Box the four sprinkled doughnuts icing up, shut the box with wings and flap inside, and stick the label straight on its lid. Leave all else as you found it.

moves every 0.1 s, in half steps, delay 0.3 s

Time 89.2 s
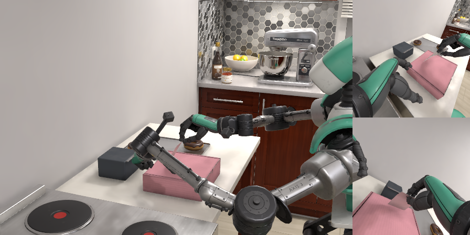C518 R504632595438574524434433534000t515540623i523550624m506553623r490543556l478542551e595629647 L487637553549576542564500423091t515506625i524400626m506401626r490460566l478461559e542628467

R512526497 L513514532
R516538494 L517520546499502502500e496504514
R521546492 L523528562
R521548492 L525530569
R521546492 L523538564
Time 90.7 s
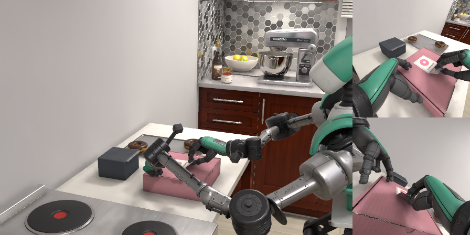C518 R512651592437574525435433536000t515540623i523551624m506553623r490543556l478542551e600638647 L494652572549577541564500423091t515506625i524400626m506401626r490460566l478461559e542634474

L502508501
L502508501
L502508501m499500500
L502510501
hold
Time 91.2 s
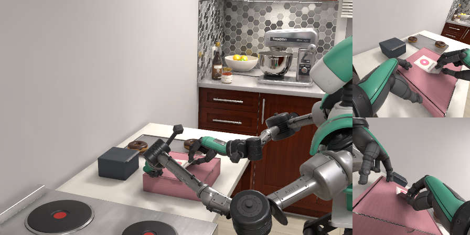C518 R513651592437574525435433535000t515540623i523551624m506553623r490543556l478542551e600638647 L494653572549577541564501423091t515506625i524400626m507400625r490460566l478461559e542634474

hold
hold
R500498500500500496500t500504499i499498499m500497499
R497498501498498490500t499500500i500499500m500499500 L502508501m498501501
R495498502494496482500t500499500i500501500m500501500 Lm497501501
R492498503493496475500t500498500i500502500m500502500
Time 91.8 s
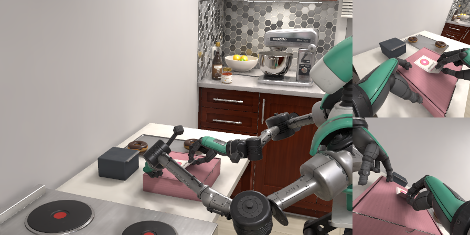C518 R513651592438574525435433535000t515540623i523551624m506553623r490543556l478542551e600638647 L494653572548577542564502423091t515506625i524400626m508400625r490460566l478461559e543635474

R490496502491496470500t500498500i500503500m500503500
R489496504490494467500t500497500i500503500m500504500 Lm497501501
R489496504489494465500t500491500i501510500m500508500r500498503l501498502e486480498
R489498504487494464500t501490500i500510500m500508501r500499503l500499503e482478497
R490498502487496464500t501489501i500508501r500498506l501498505
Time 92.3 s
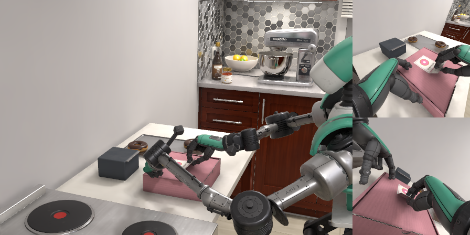C518 R511651592455588517420452537003t515537624i523554625m506555624r490543556l478542551e598635647 L494653572548577542564502423091t515506625i524400626m507400625r490460566l478461559e543635474

R490500502487496464500t501492501i500504501m500503501l500500504 L500510500m497501501
R489502504487498464500t501495501l500499502
R489504504487498464500r500500502l500500502
R489506504486498466500t501500500r500500502 L502508501
R490506502486500466500r500500502
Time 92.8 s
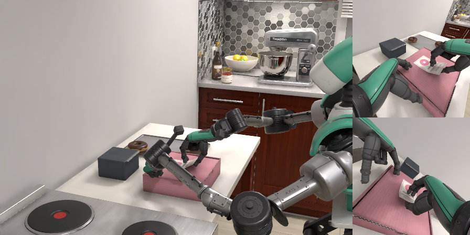C518 R510651593482598507409480537024t515525624i524564625m506563625r490541562l478540556e593631644 L494653572548577542564502423091t515506625i524400626m507401625r490460566l478461559e542635474

R490506502487500468500t500502500r500500502l501500502 L500510500
R492504503488500473500t500503500 L500510500
R495504502491500481500t501504500r500499501
R496504500497500488500r500499501l500499501
R497502501t501503500
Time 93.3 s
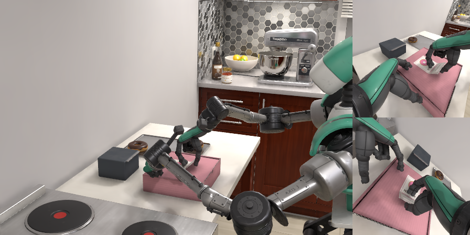C518 R509653593514599494408515536024t515525625i524564625m506564625r490541565l479540559e588628639 L494653572548577542564502423091t515506625i524400626m506401625r490460566l478461559e542635474

R497502501499500497500
Rt501503500
Lm497501500
Rt501500499i500504500m500504500
Rt501493499i500509500m500510500
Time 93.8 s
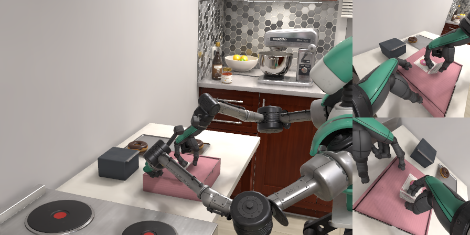C518 R509653593520598492409521536022t515527625i524564625m506564625r490540566l478539560e587628637 L494653572548577542564502423091t515506625i524400626m506401625r490460566l478461559e542635474

R497504501t501488499i500513500m500512500
Rt500485499i500514500
R500504500t500488500i500513500m500506501
Rt499498500i500511500m500504501
Rt500503501i501509501m500503501
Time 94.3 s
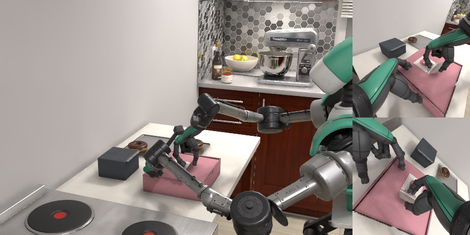C518 R509653593519598492409521536035t516521624i523569625m506572624r490540566l478539560e587628637 L494653572548577542563502423091t515506625i524400626m506401625r490460566l478461559e542635474

Ri501508501m500503501
R500506500t500505500i501503501m500500501l500500499
R509506493t500508500i500498501m500497500r500501498l501501498 Lm498502501
R522508483501500498500t500510499i500496500m500496499r500500497l501500497
R534508477t500506499l501501497
